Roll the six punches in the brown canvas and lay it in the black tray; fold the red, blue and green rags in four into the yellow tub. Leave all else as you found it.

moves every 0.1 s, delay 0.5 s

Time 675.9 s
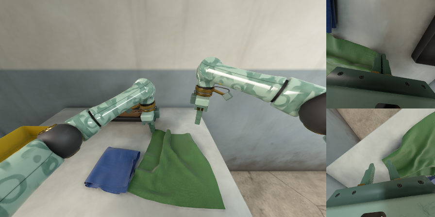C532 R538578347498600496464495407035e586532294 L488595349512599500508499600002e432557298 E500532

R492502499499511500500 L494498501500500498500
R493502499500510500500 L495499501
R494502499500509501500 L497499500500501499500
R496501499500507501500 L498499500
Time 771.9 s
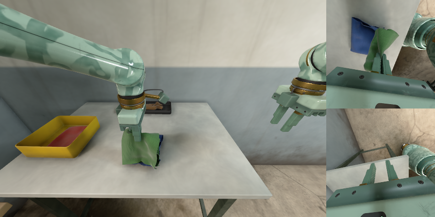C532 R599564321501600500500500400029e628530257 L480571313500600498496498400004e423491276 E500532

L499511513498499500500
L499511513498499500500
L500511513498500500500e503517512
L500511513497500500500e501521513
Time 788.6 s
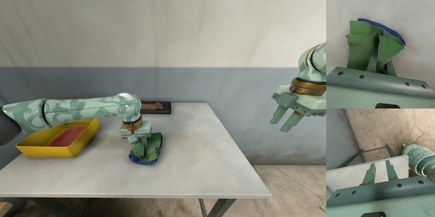C532 R599564321501600500500500400029e628530257 L478600328514599501401514502019e407539293 E500532

hold
L502503499499500500494
L503503499
L502504500
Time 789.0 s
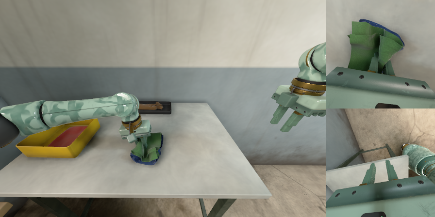C532 R599564321501600500500500400029e628530257 L479599328519598500402519502013e405540292 E500532

hold
L502503499
hold
L501503499
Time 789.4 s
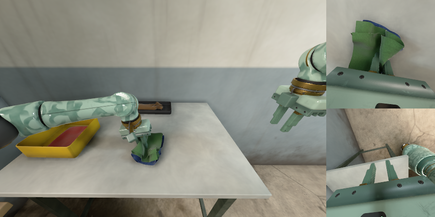C532 R599564321501600500500500400029e628530257 L480599328522598500402521502009e405541292 E500532

L500503499
hold
hold
hold
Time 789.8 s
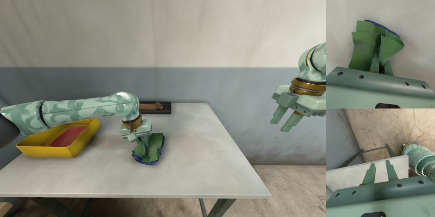C532 R599564321501600500500500400029e628530257 L480598328521598500402521502009e405541292 E500532

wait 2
L500499500
L500496499
L500492499
L499486499
L498481500
L497479500500500501500
L495478501
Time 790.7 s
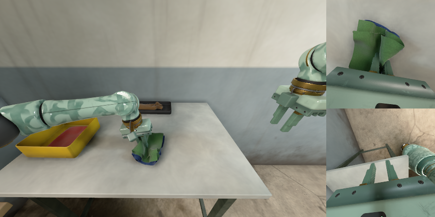C532 R599564321501600500500500400029e628530257 L480598328521598500402521502008e406540292 E500532

L493478501
L491479501500500501500
L491480501
L491479502
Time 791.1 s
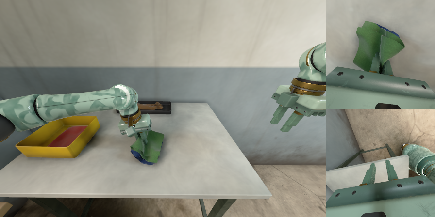C532 R599564321501600500500500400029e628530257 L480592327521598500402521502008e405537292 E500532

L491479501500499501500
L491479501
L491480502
L492482501500500501500
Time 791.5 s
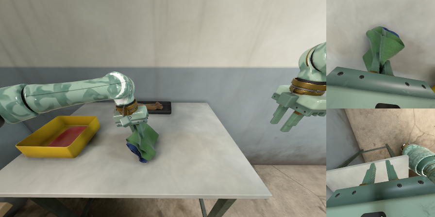C532 R599564321501600500500500400029e628530257 L477583328519598500402519502008e404532290 E500532

L492484501
L494488501
L497492500
hold
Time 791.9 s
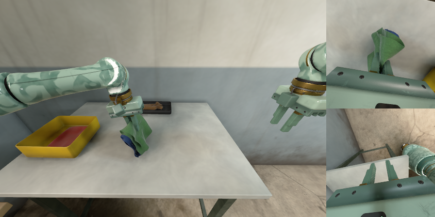C532 R599564321501600500500500400029e628530257 L473574329518598500402518501008e403527288 E500532

hold
hold
hold
hold
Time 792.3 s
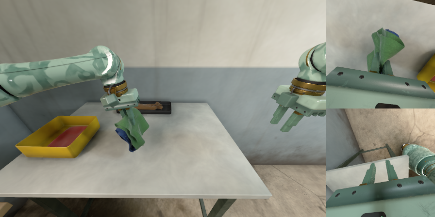C532 R599564321501600500500500400029e628530257 L470568330517598500402517501008e402523287 E500532

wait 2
L499499500
hold
L496498500
L492496501
L486492502
L480489504
L473487505
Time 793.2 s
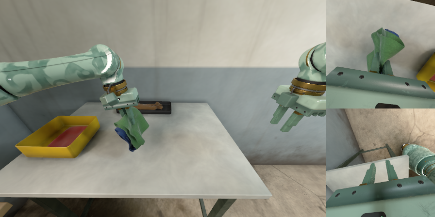C532 R599564321501600500500500400029e628530257 L470567330517599500401517501008e402523287 E500532

L469485506499499500500
L467485506
L467486507
L467490506
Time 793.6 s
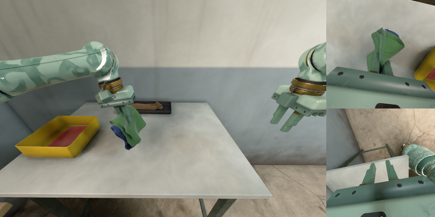C532 R599564321501600500500500400029e628530257 L465565330517599500401517501008e400522286 E500532

L466492506
L464495506
L464497506
L464498506
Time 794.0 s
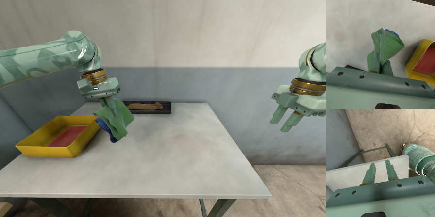C532 R599564321501600500500500400029e628530257 L452559333517598499402517500008e395521282 E500532

L464499506
L464499506
L464499506
L464499505
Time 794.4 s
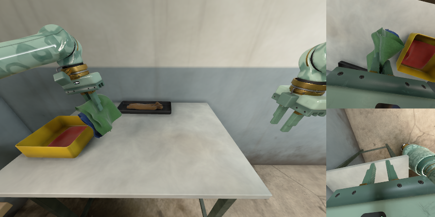C532 R599564321501600500500500400029e628530257 L437557336517598499402517500008e390521278 E500532

L464501504
L464503503
L465506502
L467510501
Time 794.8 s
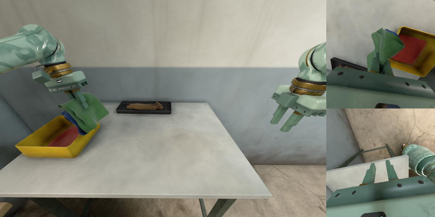C532 R599564321501600500500500400029e628530257 L421556339518598499402518500008e387523275 E500532

L471514500
L480520499
L487526499
L494528499
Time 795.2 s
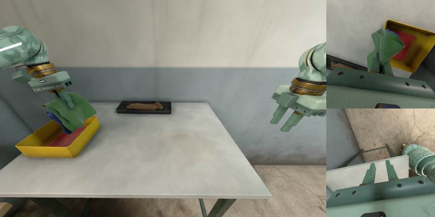C532 R599564321501600500500500400029e628530257 L406557341518598499402518500008e385525274 E500532

L499527499
L501520499
L501514499
L500507499
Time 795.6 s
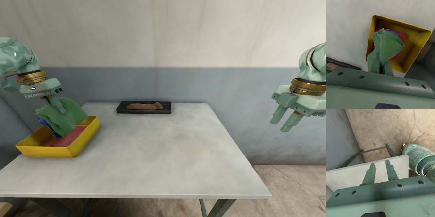C532 R599564321501600500500500400029e628530257 L395565342517598499402517500008e382529272 E500532

hold
hold
hold
hold
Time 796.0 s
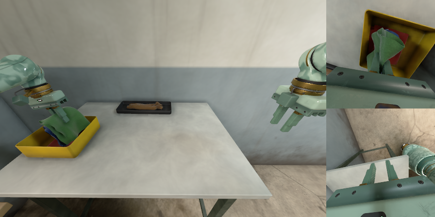C532 R599564321501600500500500400029e628530257 L394575342517599499401517500008e379534271 E500532

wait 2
L502500500
L503502500500500499500
L505505500
L507507499501500498500
L507509499501500497500
L505511499
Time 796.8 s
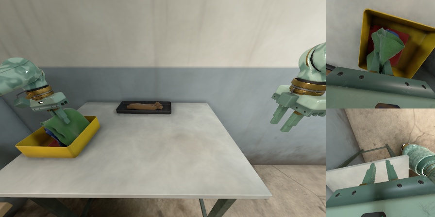C532 R599564321501600500500500400029e628530257 L394577342517599500401517500008e379535271 E500532

L501511500500500498500
L497511500500500497500
L493511499
L491511499500500498500
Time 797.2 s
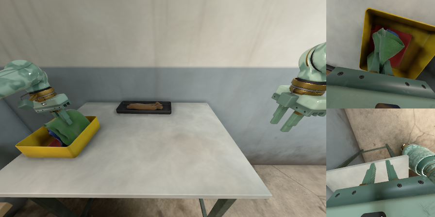C532 R599564321501600500500500400029e628530257 L396579342519598500402519500008e379537270 E500532

L491511499
L490510500
L489509499
L489508499
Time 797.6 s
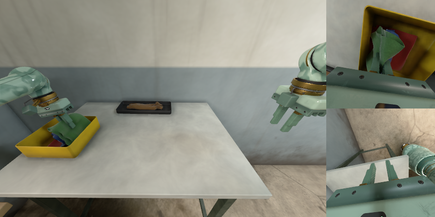C532 R599564321501600500500500400029e628530257 L397584342522598500402522500008e378539270 E500532

L488508499
L488509499
L489508500
L491507500
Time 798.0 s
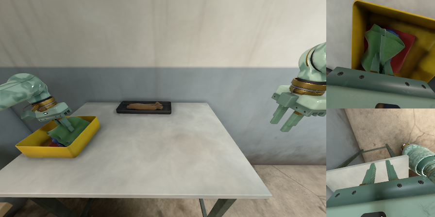C532 R599564321501600500500500400029e628530257 L393589342524597500403524500008e378542270 E500532

L493506500
L495504500
L497502500500500500500
L499501499
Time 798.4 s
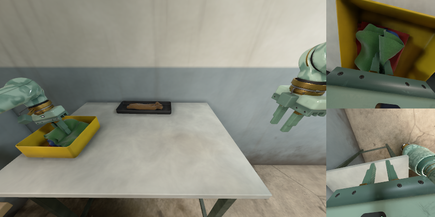C532 R599564321501600500500500400029e628530257 L388592342524597500403524500008e377544269 E500532

hold
hold
hold
L499498500500500500500
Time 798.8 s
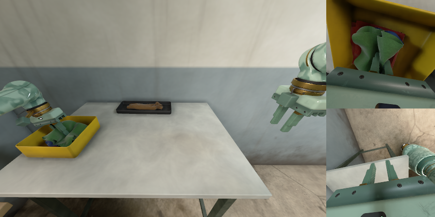C532 R599564321501600500500500400029e628530257 L385595342524597500403524500008e377545270 E500532

L498495499500500499500
L498491499500500498500
L498487499500500497500
L501483500500500496500
L504481500500500495500
L506481500500500495500
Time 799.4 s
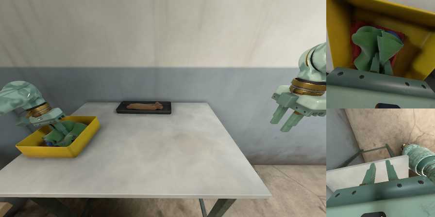C532 R599564321501600500500500400029e628530257 L385594342525597500403525500008e377545270 E500532

L509483499500500495500
L512484499500500495500
L513485499500500495500
L514488500500500495500
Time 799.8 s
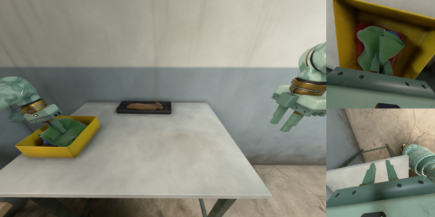C532 R599564321501600500500500400029e628530257 L384589342529596500404529500008e378543270 E500532

L514490500500500495500
L510493499
L506495499500500498500
L503497499
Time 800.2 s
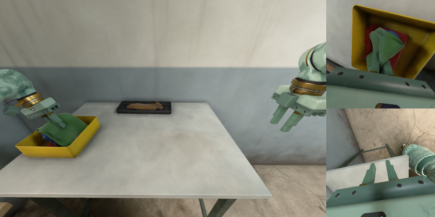C532 R599564321501600500500500400029e628530257 L388582342536593500407536500008e378541270 E500532

hold
L500499500500500499500
hold
hold
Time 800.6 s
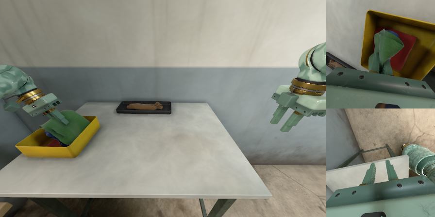C532 R599564321501600500500500400029e628530257 L393578342541591500409541500008e378540270 E500532

hold
hold
L502500499
L504501499500500499500
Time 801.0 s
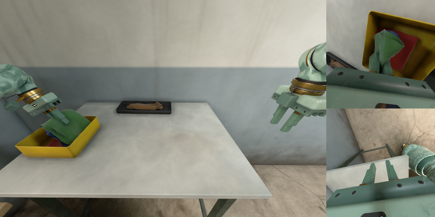C532 R599564321501600500500500400029e628530257 L394577342542591500409542500008e378539271 E500532

L506503499500501497500
L507504499501501497500
L504506499501500498500
L498508499
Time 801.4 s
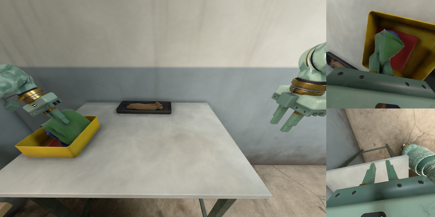C532 R599564321501600500500500400029e628530257 L394577342542591500409542500008e379540271 E500532

L492508499
L488507499
L487507499500500501500
L488507500500500502500
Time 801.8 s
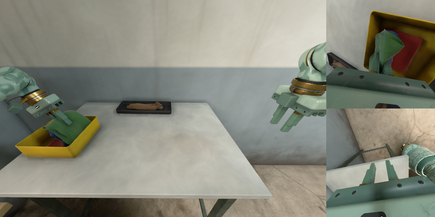C532 R599564321501600500500500400029e628530257 L396579342544590500410544501008e378541270 E500532

L489508500500500503500
L490509499500500504500
L491510499500500505500
L491510499500500505500
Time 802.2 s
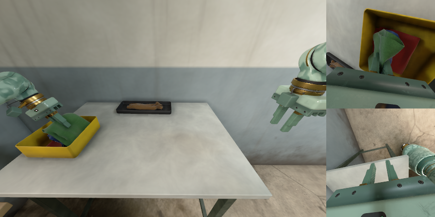C532 R599564321501600500500500400029e628530257 L393583341545589500411545501008e378542270 E500532

L493510500500500505500
L494509500500500505500
L496508500500500505500
L497507499500500504500
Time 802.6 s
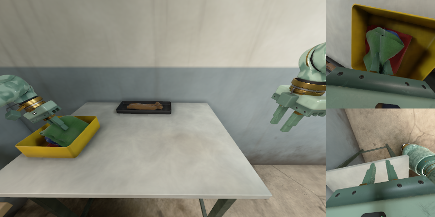C532 R599564321501600500500500400029e628530257 L388587342540592500408540501008e378543270 E500532

L497506499500500503500
L498504499500500502500
Le499497498
hold
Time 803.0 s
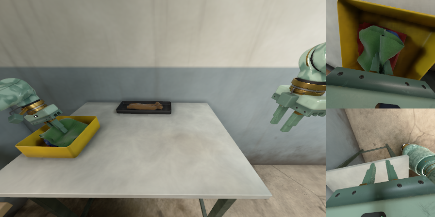C532 R599564321501600500500500400029e628530257 L385591342533594500406533501008e378544270 E500532

hold
hold
hold
L499497500
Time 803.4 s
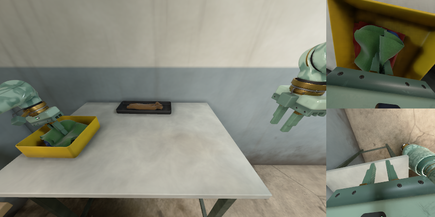C532 R599564321501600500500500400029e628530257 L384593342530596500404530501008e378545270 E500532

L499492500500500499500
L499486500500500497500
L500481500500499496500
L502477499500499495500
L505474499500500494500
L507473500500500494500
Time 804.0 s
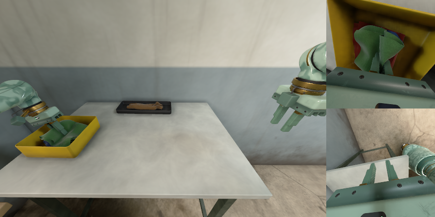C532 R599564320501600500500500400029e628530257 L384593342530596500404530501008e378544270 E500532

L509473500500500494500
L511475500500500493500
L514477499500500492500
L518480499500500492500
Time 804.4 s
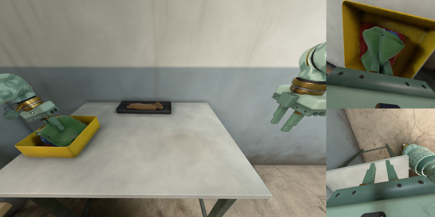C532 R599564320501600500500500400029e628530257 L384585341535594500406535500008e378541271 E500532

L522483500500500492500e501502500
L522486500500500493500e501509502
L519489499500500493500e501513503
L514492499500500495500e501510503
